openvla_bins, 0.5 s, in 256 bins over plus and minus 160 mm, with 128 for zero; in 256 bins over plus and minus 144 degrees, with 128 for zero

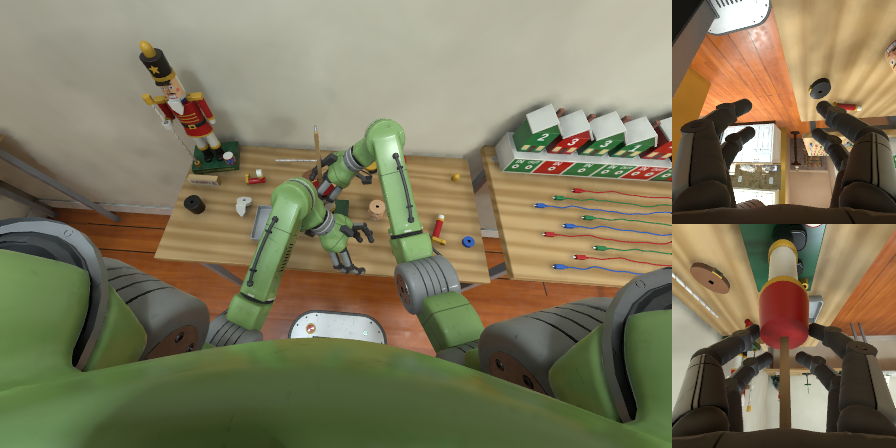R -53 -107 716, -62 29 73, -7 90 -42, 49, tips 18 -32 147, 18 33 147, -18 21 145, -18 -21 145. L 64 79 666, 59 51 63, 32 -86 41, 72, tips 19 44 146, 18 -44 147, -18 -43 147, -18 44 147. Base. Camera 797, 0 -43 -90

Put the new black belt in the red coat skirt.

129 128 127 128 128 128 132 128 121 128 128 135 128 128 142 129 128 114 129 128 128 128 128 128 128 146 128 128 128 128 128 128 128 128 128 128 128 128 128 128 128
